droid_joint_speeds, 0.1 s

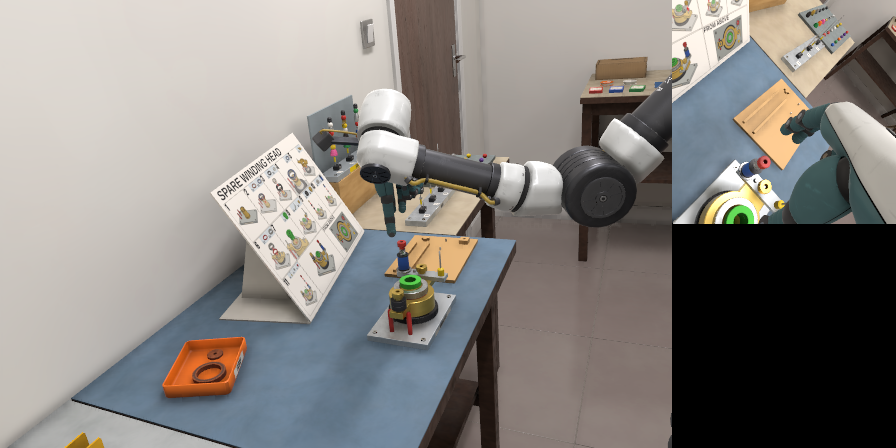R joints 37 3 74 -37 -112 84, 508 -361 189, 0 0 -100, -18 -98 0, 92, tips 14 -6 125, 24 101 126, 6 100 126, -10 40 63, -22 39 57. Torso joints 440. Base. Camera 550 590 567, 6 -93 -37, -99 -1 -13

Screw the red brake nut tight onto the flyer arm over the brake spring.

[-0.08, -0.37, 0.70, -0.18, 0.37, -1.52, 0.00, 0.000, 0.000, 0.000, -0.002, 0.032, -0.006, 0.000, 0.000, 0.000, 0.000, -0.001, 0.013, 0.000, 0.000, 0.000, 0.000, 0.000, 0.000, 0.00]
